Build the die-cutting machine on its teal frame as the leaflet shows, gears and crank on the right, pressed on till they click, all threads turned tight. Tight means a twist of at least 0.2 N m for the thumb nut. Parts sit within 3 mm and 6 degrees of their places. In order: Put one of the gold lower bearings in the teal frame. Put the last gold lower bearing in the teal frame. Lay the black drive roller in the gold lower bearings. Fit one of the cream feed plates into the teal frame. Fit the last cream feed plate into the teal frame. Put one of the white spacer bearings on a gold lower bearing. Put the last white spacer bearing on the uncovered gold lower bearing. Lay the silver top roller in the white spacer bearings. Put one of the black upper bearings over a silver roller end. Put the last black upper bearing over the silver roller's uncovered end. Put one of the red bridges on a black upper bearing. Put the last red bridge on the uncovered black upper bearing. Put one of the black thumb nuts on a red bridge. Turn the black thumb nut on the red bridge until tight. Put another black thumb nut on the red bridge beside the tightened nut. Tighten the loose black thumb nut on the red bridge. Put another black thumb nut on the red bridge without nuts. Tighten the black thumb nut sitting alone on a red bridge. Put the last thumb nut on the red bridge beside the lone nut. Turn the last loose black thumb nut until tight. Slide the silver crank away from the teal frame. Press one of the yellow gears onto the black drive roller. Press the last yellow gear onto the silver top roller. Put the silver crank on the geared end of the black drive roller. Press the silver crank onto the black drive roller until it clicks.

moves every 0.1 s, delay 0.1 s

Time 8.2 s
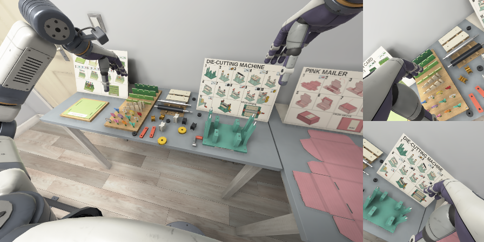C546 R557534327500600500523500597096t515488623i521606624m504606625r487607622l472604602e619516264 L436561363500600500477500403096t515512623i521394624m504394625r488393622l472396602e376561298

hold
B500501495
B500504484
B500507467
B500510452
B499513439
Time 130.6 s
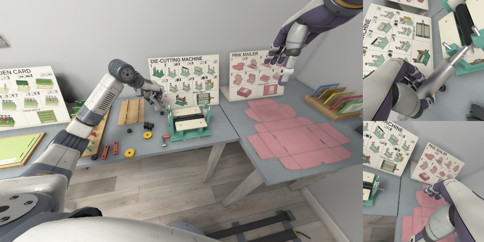C546 R557534327500600500523500597096t515488623i521606624m504606625r487607622l472604602e619516263 L464597381488598516417500444022t517470624i520433625m504433625r488435621l472436610e402594309

L515465494500490500500
L515482494500489500500t501459479i500527490
L523493492500483500500
L535494489500475500500
L543495486501470500500
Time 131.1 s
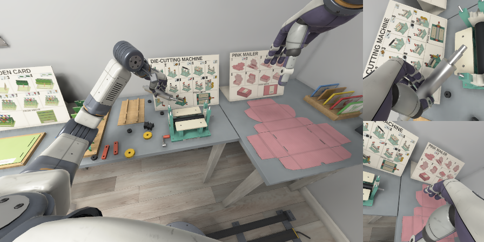C546 R557534327500600500523500597096t515488623i521606624m504606625r487607622l472604602e619516263 L473586378485598513434499425022t517470624i518432625m504433625r488435621l472436610e410588317

L546495485501468500500
L546496485501467500500i503528489m501513495r500503500
L545496486500469500500e546480519
L543497486500471500500t500460479i499527489e527450523
L538496487500473500500i493523491m500514494r500506498e514429523
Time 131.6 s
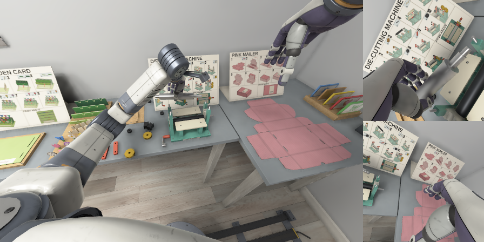C546 R557534327500600500523500597096t515488623i521606624m504606625r487607622l472604602e618516263 L495586371481598503482500402022t516470624i528434626m505431626r488434622l472436610e432586326

L529498490500475500500e516433517
L523500492500480500500t507461480i497526490m500516493e518451509
L517503493500487500500e515473504
L510504496500492499500t509461480r501505499e510487502
L504502498500496499500i500528489e506495501
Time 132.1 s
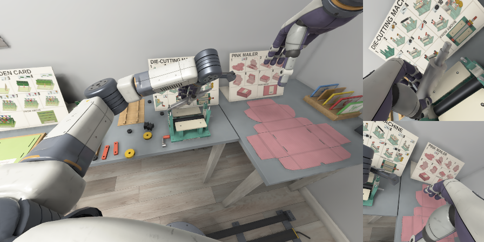C546 R557534327500600500523500597096t515488623i521606624m504606625r487607622l472604602e618515264 L508588366479598497516500401022t514469623i519433626m503432625r487438620l472436610e441559333

L501498500
hold
Lm502513495r500503500
hold
hold
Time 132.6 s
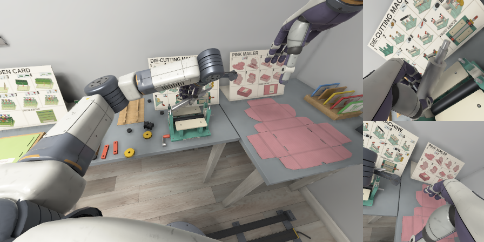C546 R557533327500600500523500597096t515488623i521606624m504606625r487607622l472604602e618515264 L509587366480598496518500402022t515470624i517432626m504432625r488439621l472436610e442558333

Lt504460480i503528488r500504499
L500496498
hold
L500496498
Li499526489
hold
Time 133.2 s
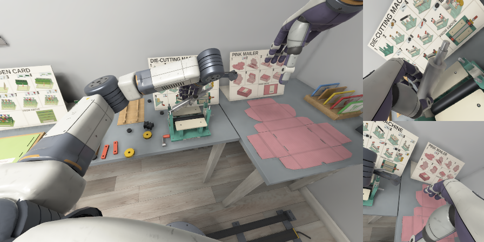C546 R557533327500600500523500597096t515488623i521606624m504606625r487607622l472604602e618515264 L509587366480598496518500402022t515470624i521433626m505432625r487439621l472436610e442558333

hold
L501498499499500503500t503460480i501528489r501504499e503494500
L502500499498501507500e508488501
Re500500500 L503501499498502510500e512485501
L503502499498502511500i505529488m500513495e513487501
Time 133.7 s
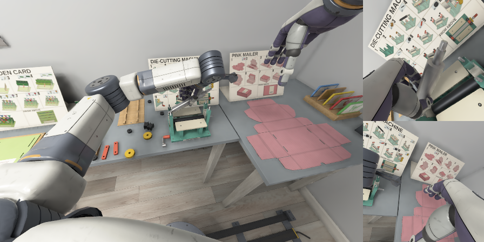C546 R557534327500600500523500597096t515488623i521606624m504606625r487607622l472604602e619516263 L509589366476597495517500402023t514470624i515433625m504433625r487439621l472436610e443556333

Re501496500 L503500499498502511500e514484500
L503503498498502511500i502528488e513485499
L503502499498503511500i497524490r500501499e515487499
L503502499498503511500i499525490r500498501e514488498
L503502499497503510500i502528488m502512495r500499500e514487498
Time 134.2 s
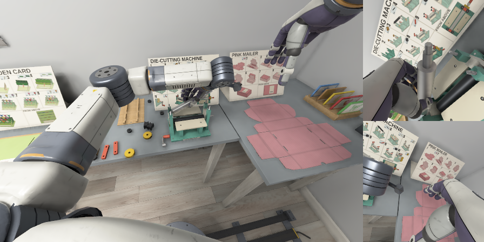C546 R557534327500600500523500597096t515488623i521606624m504606625r487607622l472604602e619516264 L509591366458591493513499401022t514470624i518433625m502433624r488442620l472436610e450550333

L503503499498502510500t504461480i497525490r500501500
L503506499498502511500e517488497
L502515498498502511500e519493497
L501517500498501508500t504462481m501513495r500499501e514493497
L501518500499501505500e510493497
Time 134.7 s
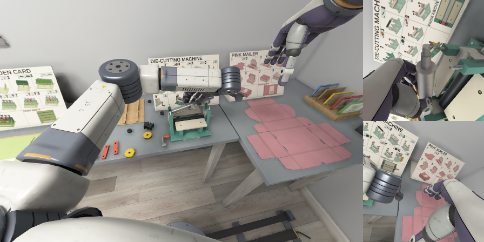C546 R557534327500600500523500597096t515488623i521606624m504606625r487607622l472604602e619516264 L510596365442581492509497401021t514469623i524433626m503432625r488442620l472436610e458546332

L500514500e506494498
L500509499t504462481i496526489r500497501e503497499
L501504500e503495499
L502503500e504495499
L502503500501500498500t504462481i498528489r500501499e501498500
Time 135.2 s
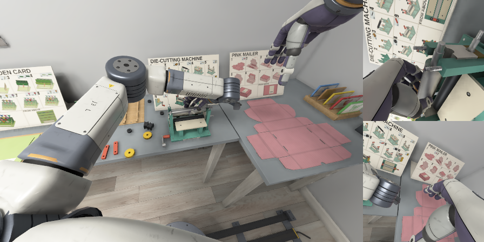C546 R557534327500600500523500597096t515488623i521606624m504606625r487607622l472604602e619516264 L510603365438578491509496400022t515469624i522432626m503433624r488439622l472436610e462544331

L501505499501500497500e498502501
L500507499501500496500i497527489r500503499e495502501
L499510498t505462481i494525489r500505498e495503501
L500510498499501498500
hold
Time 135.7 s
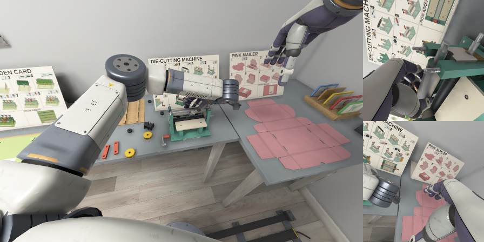C546 R557534327500600500523500597096t515488623i521606624m504606625r487607622l472604602e619516264 L510604367440580492510498400021t513469623i527434626m503432624r487438621l472436610e462543332

hold
Lt508462481i494526489
hold
L500506498499500499500
L500500498499497501500i495527488
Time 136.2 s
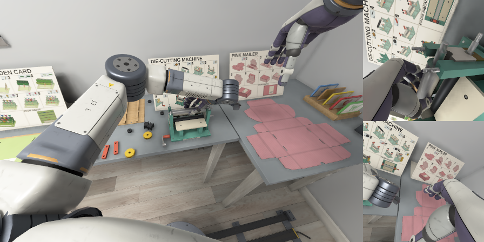C546 R557534327500600500523500597096t515488623i521606624m504606625r487607622l472604602e619516264 L510604366440580493509498400021t513469623i525433626m503432624r486439621l472436610e462543332

L500496498500497502500
L499492500500498502500e505491498
L499491500i492528488r500498501e501489498
hold
L500496499
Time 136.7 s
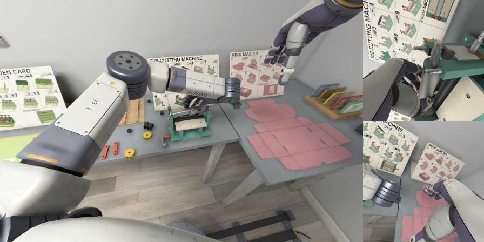C546 R557534327500600500523500597096t515488623i521606624m504606625r487607622l472604602e618515264 L510602365438578490513497401021t516469624i528434626m503433624r488442620l472436610e464541330

hold
hold
Lt506462481i492529487
hold
hold
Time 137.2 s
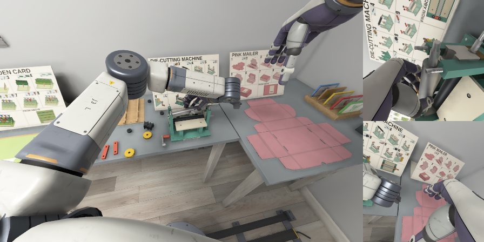C546 R557534327500600500523500597096t515488623i521606624m504606625r487607622l472604602e618515264 L509602365438578490513497401021t516469624i524433626m503433624r488441621l472436610e464540330

L500498499
L500499499
L500500498
L500501498
L500502498
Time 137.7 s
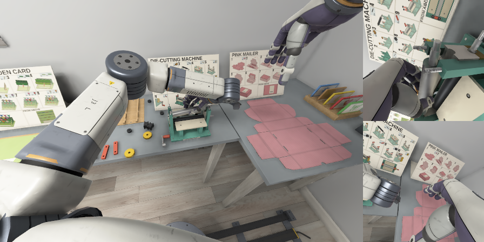C546 R557534327500600500523500597096t515488623i521606624m504606625r487607622l472604602e618516264 L509603365438578490512497401022t517470624i522433626m503434624r488441621l472436610e463541330

L501502499
L501501499
L501501499
L501502499
L501502499
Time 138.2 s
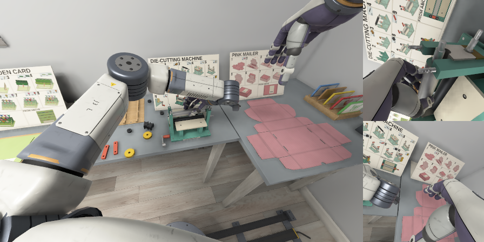C546 R557534327500600500523500597096t515488623i521606624m504606625r487607622l472604602e618516264 L509605365438578490512497401022t517470624i522433626m503434624r488441621l472436610e464542331

L501501499
L501499499t504461481m502511497
hold
hold
hold
L500500499t501479493i499516495m501506498
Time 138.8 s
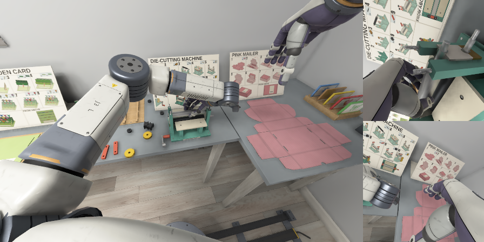C546 R557534327500600500523500597096t515488623i521606624m504606625r487607622l472604602e619516264 L510606365438578490512497401022t517470624i522433626m504433624r488441621l472436610e464543331

Lt501500500i500501500m500501500
Lt500502500i500498500m500498500r500498500l500498500
Lt500503500i500496500m500496500r500495500l500495500
Lt499509499i499494499m500493500r500488500l500489500
Lt499508500i499495499m500492501r500489501
Lt499505500i499499500m500496501
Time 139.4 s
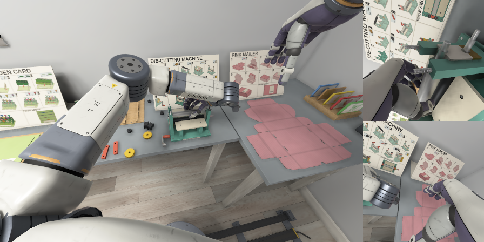C546 R557534327500600500523500597096t515488623i521606624m504606625r487607622l472604602e619516264 L510606365438578490513497401036t516477624i521427625m504427624r487432621l472427610e464543331

Lt499500500m500502501
Lt499499500i500502500r500499500
L500499500
L500492500
L500479500500500501500
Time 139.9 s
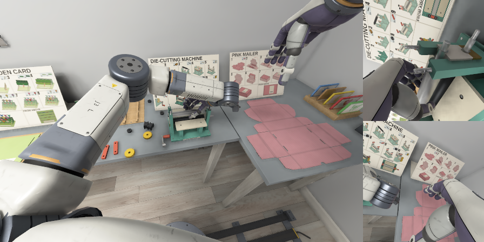C546 R557534327500600500523500597096t515488623i521606624m504606625r487607622l472604602e619516264 L510606365438578490513497401037t515479624i521427625m504427625r487427621l472424610e464543331

L500471501e499480497
L500470500e500473495
L500478500e501477495
L500488500e501487497
hold
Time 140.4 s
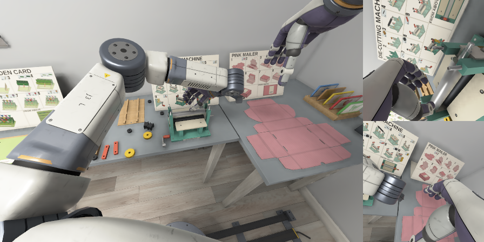C546 R557534327500600500523500597096t515488623i521606624m504606625r487607622l472604602e619516264 L510594366438578490513498401037t515479624i521427625m504427625r487427621l472424610e464534330

hold
hold
hold
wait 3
L500501500
hold
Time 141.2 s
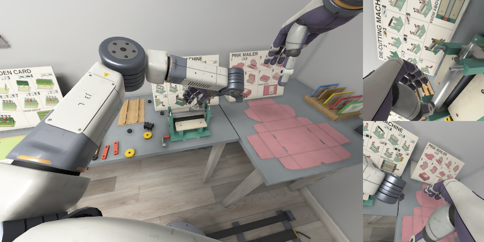C546 R557534327500600500523500597096t515488623i521606624m504606625r487607622l472604602e619516264 L509594366438577490513497401037t515479624i521427625m504427625r487427621l472424610e464533329

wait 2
Lt500501501i500498501m500501500
Lt500508502i499490502m500508496r500505498l500502500
Lt500519501i497479501m501522479r501519487l503515496
Lt500527499i495473498m502528459r502530467l506533480
Lt500524497i495479496m501518460r502525454l506532462
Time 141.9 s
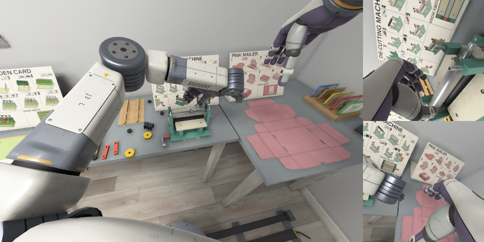C546 R557534327500600500523500597096t515488623i521606624m504606625r487607622l472604602e619516264 L509594366438577490513497401050t515493626i519411627m505445610r488442612l475436607e464533329

Li497489497m501506477r501512464l501519460
Lm501502492l502503473
Lm500500495l501499491
Lm500499496r501500498l501500498
Lr501500498l500500498
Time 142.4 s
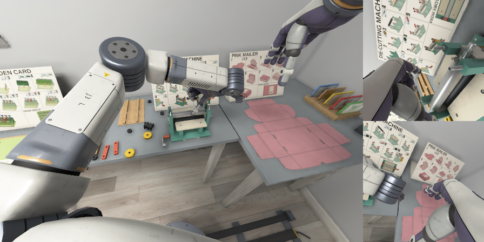C546 R557534327500600500523500597096t515488623i521606624m504606625r487607622l472604602e619516264 L509594366438577490513497401071t515512623i515395624m506457576r490461569l479461562e464533329

hold
hold
L492497500499502496500t500483502i500511502r500499498
L483494500499503491500
L472491501499505486500t500486501i500513501
L465490501499506483500t500490500i500511500
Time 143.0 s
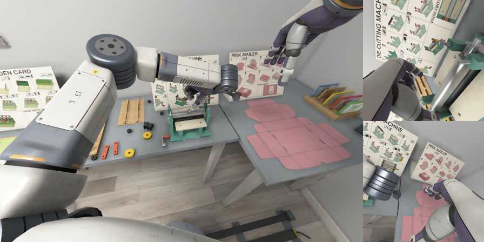C546 R557534327500600500523500597096t515488623i521606624m504606625r487607622l472604602e618516264 L505593366443582491510496401051t515497625i515405626m506457574r491460566l479461560e457532330

L459489501499507480500t500490500i500510500e422494495
L456491500498508478500t500489500i500510500e414499488
L455494500498509477500t500490500i500510500e412507480
L454497500498509476500t500502500i500503500
L453503500498509476500t501489498i501512498m500500498r499500499l500499498
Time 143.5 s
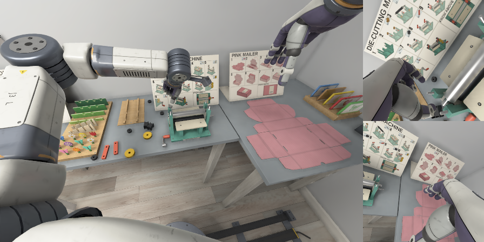C546 R557534327500600500523500597096t515488623i521606624m504606625r487607622l472604602e619516264 L486589366475597495493493401028t515482625i515422626m506457574r491460566l479461560e419531327

L453509501498508477500t500498499i500505499m500500499r499500500l500499500
L457521501498508479500t500497500m500500501
L462534501498507481500t501488498i501513498m500500499r500499499l501500499
L468541500499506483500t500499500i500501500m500500501r500500501l501500500
L471543501499505485500t499503500i499496501r500500501e471520467
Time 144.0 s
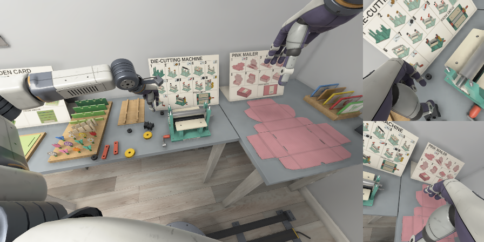C546 R557534327500600500523500597096t515488623i521606624m504606625r487607622l472604602e619516264 L466599366511599492477495403013t516473624i516434624m506457573r490460565l479461559e384545308

L475539501499504488500t499507501
L479534501500503490500
L485528500500503492500i500499500
L488522501500502493500
L492516501500502495500
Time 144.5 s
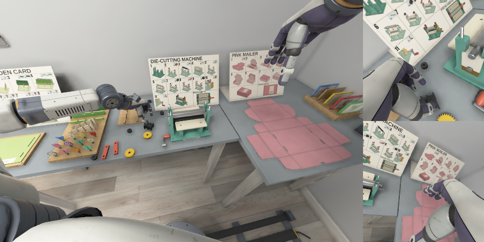C546 R557534327500600500523500597096t515488623i521606624m504606625r487607622l472604602e619516264 L456616367529595490470499405023t515479624i515427625m506457575r490460566l479461560e374553295

L494511501500501497500
L497506500
hold
hold
hold
L501509499
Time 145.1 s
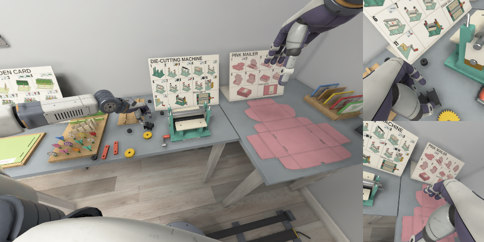C546 R557534327500600500523500597096t515488623i521606624m504606625r487607622l472604602e619516264 L454620367532594490469500405023t515480624i515427625m506457575r490460566l479461560e372555293

L502519499
L503524498
L504521498
L504517498
L504512499
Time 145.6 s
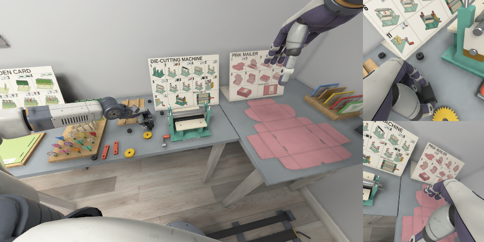C546 R557534327500600500523500597096t515488623i521606624m504606625r487607622l472604602e619516264 L455628366532594490469500405023t515480624i515427625m506457575r490460566l479461560e374557295

L502506499
hold
hold
hold
Lt500495500i500505500
hold
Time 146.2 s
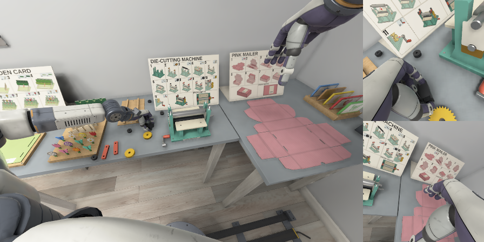C546 R557534327500600500523500597096t515488623i521606624m504606625r487607622l472604602e619516264 L456631366532594490469500405023t515479624i515427625m506457575r490460566l479461560e374558296

Lt500495500i500505500
Lt500496500i500505500
Lt500496500i500505500
Lt500496500i500506500
Lt500496499i500505499
Lt501489497i501512496m500500497r500500497l500500498
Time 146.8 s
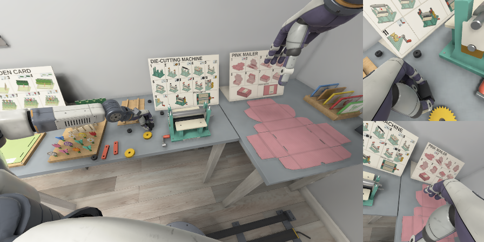C546 R557534327500600500523500597096t515488623i521606624m504606625r487607622l472604602e619516264 L456631366532594490469500405013t515473625i515434626m506457574r490460566l479461560e374558296

Lt502481494i503518493
Lt502480493i503519493m500500497r500500497l501500497
L501496501t502479494i503519494m500500497r500500497
L503487503t502480494m500500497l501500498
L511483508m500500497r500500497l500500498
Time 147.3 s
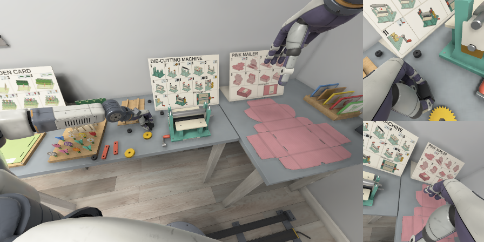C546 R557534327500600500523500597096t515488623i521606624m504606625r487607622l472604602e619516264 L456630366532594490469500405011t515472624i515435625m506456571r490460562l479461557e374558296

L523488514m500500497l500500498e514495520
L526499516499501500500m500500497r500499497l500500498
L519508513
L509512506m500500497r500499498l500499498
L503512502
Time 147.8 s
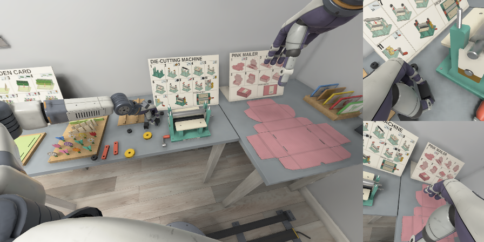C546 R557534327500600500523500597096t515488623i521606624m504606625r487607622l472604602e618516264 L465628371532594488468499405011t515471624i515435625m506456566r490460559l479460554e380557304

L500508500
Lm500499499r500499499l500499499
hold
hold
L500500500m500499499r499499499l500499499
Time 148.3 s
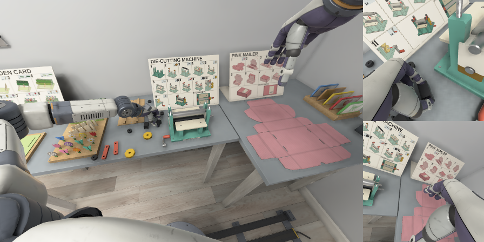C546 R557534327500600500523500597096t515488623i521606624m504606625r487607622l472604602e619516264 L466631372532594489468500405011t515471624i515435625m506456563r490458557l478459552e381558305

Lt501485496i503515496r500499499
Lt500495499i501505499m500501500l501500500
L500501500t500501500i500499500m500501501r500501501l500501501
Lt500503500i499497500r500501501
Lt500505500i499495500
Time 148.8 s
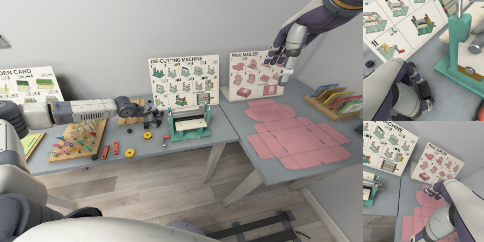C546 R557534327500600500523500597096t515488623i521606624m504606625r487607622l472604602e619516264 L466631372532594489468500405014t515473624i515433626m507456563r490458557l478459552e381558305

Lt501507500i500493500m500501505r500501504l501501503
Lm500500506
Lt500503500i500498500m500500506l500500503
Lm500500506r500499504l500500503
Lr500500504l500500503
